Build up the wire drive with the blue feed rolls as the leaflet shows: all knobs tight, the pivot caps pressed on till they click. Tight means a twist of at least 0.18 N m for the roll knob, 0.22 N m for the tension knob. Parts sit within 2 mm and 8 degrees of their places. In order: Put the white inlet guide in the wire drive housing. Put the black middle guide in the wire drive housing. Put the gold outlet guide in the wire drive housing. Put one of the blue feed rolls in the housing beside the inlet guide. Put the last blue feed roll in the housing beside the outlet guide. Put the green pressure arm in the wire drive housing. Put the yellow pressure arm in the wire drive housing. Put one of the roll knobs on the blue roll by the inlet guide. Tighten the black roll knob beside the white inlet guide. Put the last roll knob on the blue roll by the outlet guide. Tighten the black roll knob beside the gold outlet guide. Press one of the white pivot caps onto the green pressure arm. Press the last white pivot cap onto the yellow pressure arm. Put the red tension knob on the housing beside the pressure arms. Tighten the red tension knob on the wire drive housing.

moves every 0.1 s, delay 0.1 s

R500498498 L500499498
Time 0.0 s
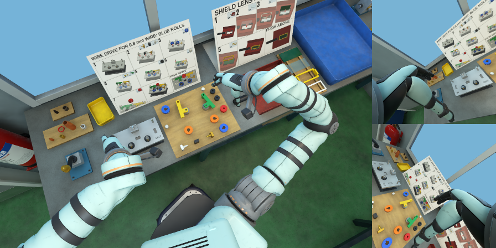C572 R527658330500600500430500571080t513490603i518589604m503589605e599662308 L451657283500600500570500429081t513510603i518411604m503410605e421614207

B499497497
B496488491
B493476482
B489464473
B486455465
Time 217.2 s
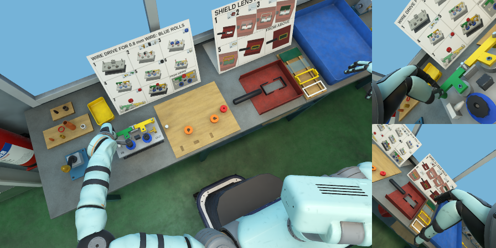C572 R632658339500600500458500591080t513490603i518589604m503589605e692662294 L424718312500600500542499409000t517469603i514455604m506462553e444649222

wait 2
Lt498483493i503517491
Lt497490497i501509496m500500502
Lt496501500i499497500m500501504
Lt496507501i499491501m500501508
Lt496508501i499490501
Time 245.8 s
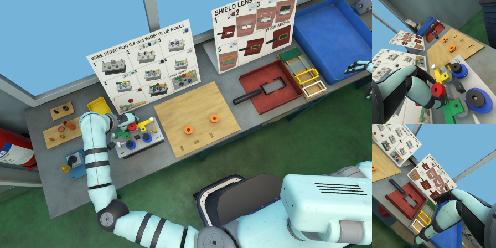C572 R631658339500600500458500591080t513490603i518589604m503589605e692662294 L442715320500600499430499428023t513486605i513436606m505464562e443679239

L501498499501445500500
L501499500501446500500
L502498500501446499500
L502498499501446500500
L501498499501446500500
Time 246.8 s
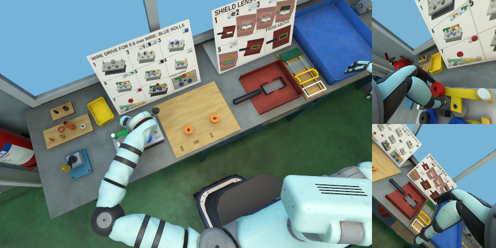C572 R631658339501600500458500591080t513490603i518589604m503589605e692662294 L442716320502600501596498471023t513486605i513436606m505464562e443668238

L501497499499462502500
L500498499499471501500
L501499499499474500500e516481523
L500498498499478500500t500496500i500505500e521466524
L499496499500487501500t500494500i500506500
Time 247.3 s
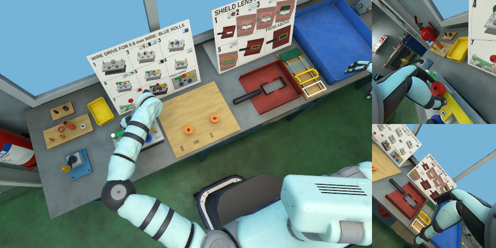C572 R632658339501600500458500591080t513490603i518589604m503589605e692662294 L442716320501600500594499535023t513486605i513436606m505464562e451660254

Li500506500
L500499498t500495500i500502500
Lt500495500
Lt500496499i501507499
Lt500490497i501514497m500500498
Lt501484495i502519494m500500497
L500499499500507500500i502519494
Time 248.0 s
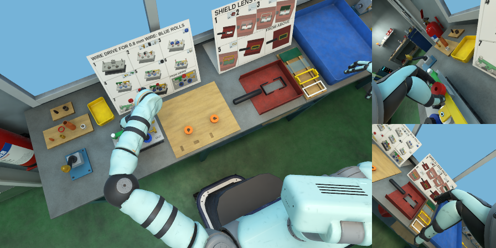C572 R632658339500600500458500591080t513490603i518589604m503589605e692662294 L442715320500600500591500541015t513480605i513440606m505464562e454654257

L500499499500527500500m500500497
L501499498500545500500t501484496i503518495m500500497
L500499498500553499500
L500499499501554499500m500500497
L501499499501555500500
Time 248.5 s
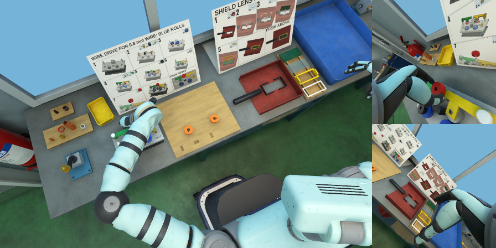C572 R632658339500600500458500591080t513490603i518589604m503589605e692662294 L442715320501600499599499485014t514479604i512441605m505464557e447658244

L501499499501555500500e489506460
L501499499501554499500m500500498
L501499499501555499500
L501499499501555499500
L500499499501554499500
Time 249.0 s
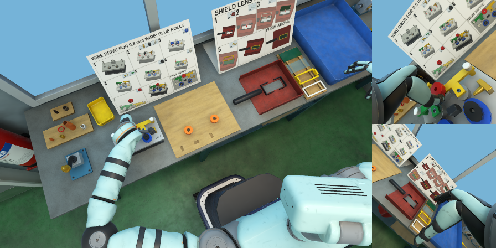C572 R631658339500600500458500591080t513490603i518589604m503589605e692662294 L442715320500600499537499407014t513479604i512440605m506464554e441662225

L500499500501554499500m500499499
L501499500501554499500
L501499500501554499500
L501499500500554499500
L502498500500553500500e516519552
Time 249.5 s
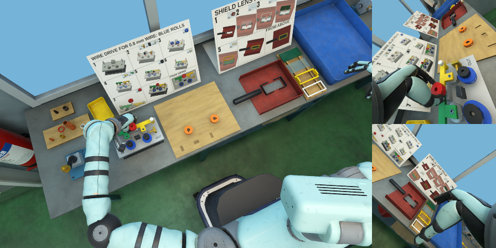C572 R631658339500600500458500591080t513490603i518589604m503589605e692662294 L442715320500600500441500420015t513480605i512441605m505463553e441671232

L502498499500545500500t500489497i502511497e519518551
L502499499500527500500t499497500i500502500
L502499499499511500500t499500500i500499500
L501499498499501500500t500501500i500498500e503504507
L501499498499491500500t500501500i500498500e498508495
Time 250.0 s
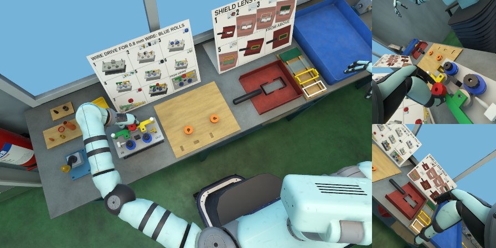C572 R631658339500600500458500591080t513490603i518589604m503589605e692662294 L442715320501600501404501472017t514482605i512441606m505463553e447678250

L500499499499473500500t500501500i500497500
L500499499499457501500t500504500i500496500m500501502
L500499498500449500500m500500505
L500498498501446500500t499503499m500500505
L501498498501445500500t499501500m500500505
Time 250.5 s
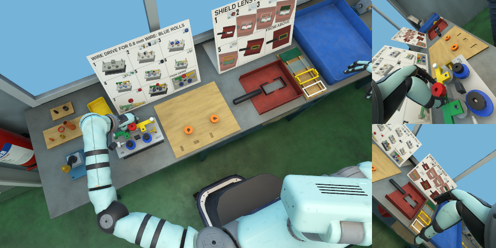C572 R631658339500600500458500591080t513490603i518589604m503589605e692661293 L442716320500600499435499424023t513486605i512436605m505463555e442680235

L501498499501445500500t499499500m500500505
L501499499501446500500t500499500
L501499499501446500500
L501498499501446500500m500500501
L500498500501446500500
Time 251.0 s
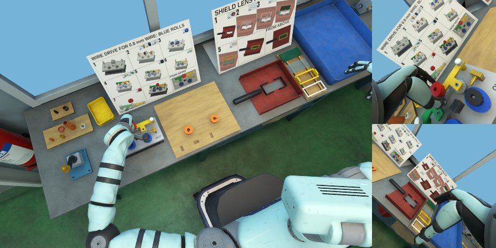C572 R632658339500600500458500591080t513490603i518589604m503589605e692661294 L442716320501600499531499405024t513486605i513435605m505463562e440671224

L499498500500445500500
L500498499499445501500
L501498499499445501500e514486544
L500498499499449502500
L500497499499459502500
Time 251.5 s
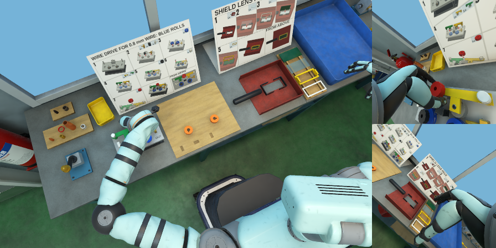C572 R631658339501600500458500591080t513490603i518589604m503589605e692661294 L442716320502600501597498477024t513486605i513435605m505463562e444667241

L500497499499469501500
L500498498499473500500e516484526
L500498498499478500500t500495500i500505500e518474522
L499497498499487501500e514477513
L499497499500494501500t500495500i500505500
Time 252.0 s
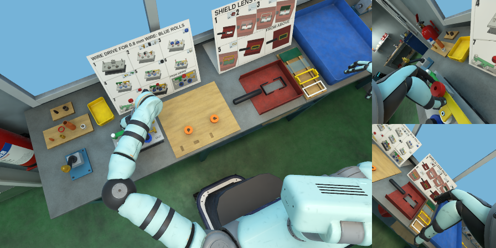C572 R631658339500600500458500591080t513490603i518589604m503589605e692661294 L442716320501600500593499536023t513485605i513436605m505463562e452657256

Lt500496500i500501500
Lt500496500
Lt500499499i500504499
Lt501493498i501510498m500500499
L500499498500511500500t501487496i502516496m500500497
L500499498500532499500t501484496i502517496
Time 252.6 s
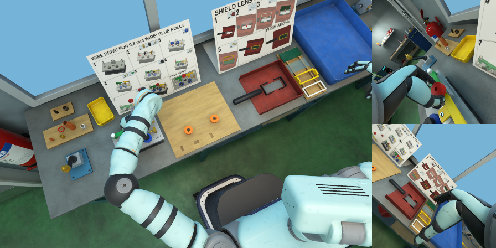C572 R632658339500600500458500591080t513490603i518589604m503589605e692661293 L442715320500600500591500541016t513480604i512439605m506463562e454655257

L500499498500548499500m500500497
L500498499501553500500i503517496m500500497e479510458
L500498499501554500500
L500499499501554500500m500500497
L500499499501554499500
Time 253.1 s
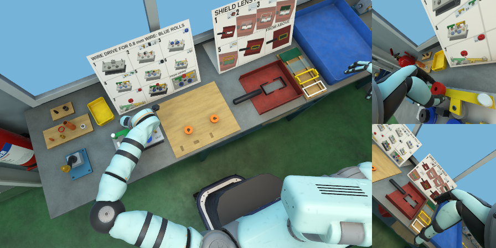C572 R631658339500600500458500591080t513490603i518589604m503589605e692662294 L442715320500600499592499461015t513479604i513440605m506463557e444660239

L501499499501555499500
L501499499501555499500m500500498
L501499499501554499500
L500499500501554499500
L500499500501554499500t503486496m500499499
